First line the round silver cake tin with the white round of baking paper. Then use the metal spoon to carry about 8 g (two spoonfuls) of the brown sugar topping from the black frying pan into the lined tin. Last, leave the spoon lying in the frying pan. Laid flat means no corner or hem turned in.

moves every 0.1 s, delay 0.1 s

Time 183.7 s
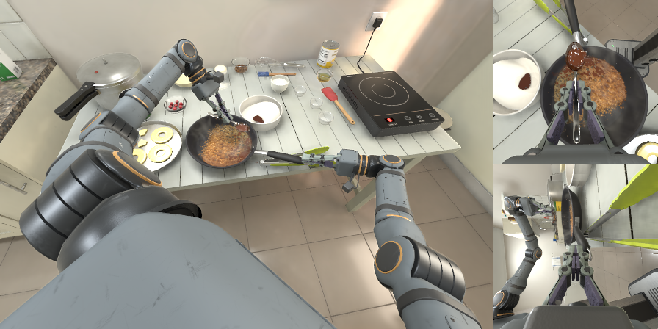C556 R551634346408523533521597492000e569593258 L483622385551580469447502416006e423584326

R497486498502500505500 L511500535500489500500
R505487496502500504500 L512500537501488500500
R514488492502500503500 L511500538501488500500
R527489487 L511499538501488501500
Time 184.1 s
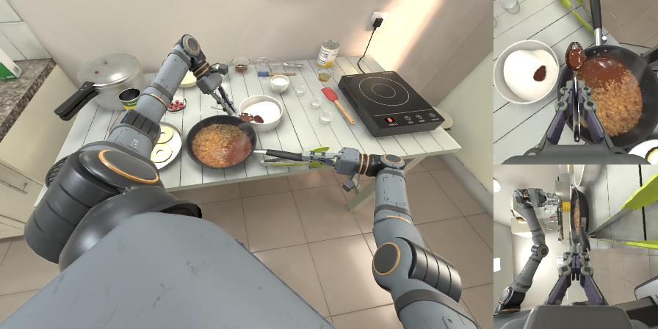C556 R551630346407517534516598494000e569594258 L486623396555580475456501410006e434587331

R535489484 L512499537501488501500
R537490484 L512500536501488502500
R533491485 L512501534502489503500
R525492488 L511503530502490505500
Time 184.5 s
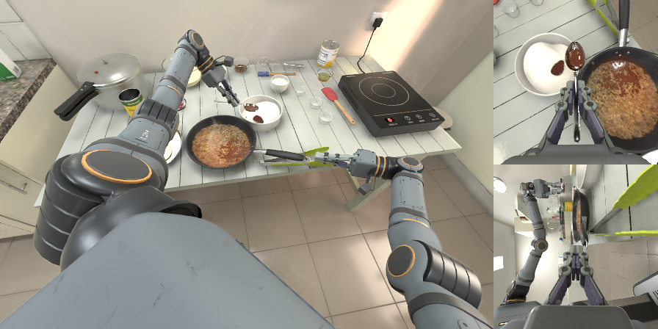C556 R561628342407516534515599495000e573593256 L489623408557580481468501405006e446584336

R516494491 L510506525503492508500
R509496493 L509509519504493512500
L509512513505495516500
L508515507505497520500
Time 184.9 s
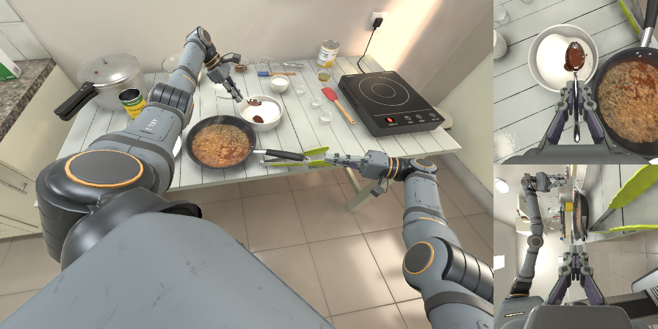C556 R567626340407516534515599495000e578589256 L493625416551585488476501403006e456577341

L508515502506498522500
L508511499506499524500
L509505496506500525500
L510498496506500525500
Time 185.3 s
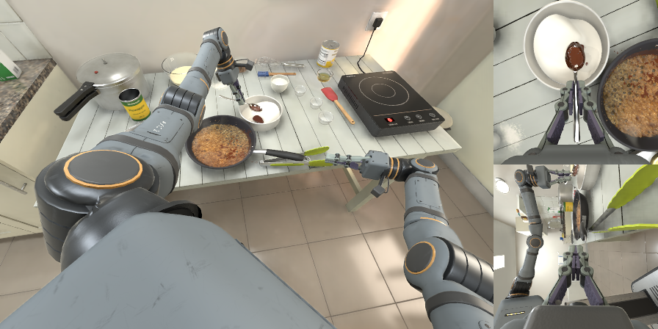C556 R567626340407516534515599495000e578588256 L495630418530595494478501402006e462578341

L511494495506500526500
L512491495506500526500
L512491495505500525500
L511491495505500523500
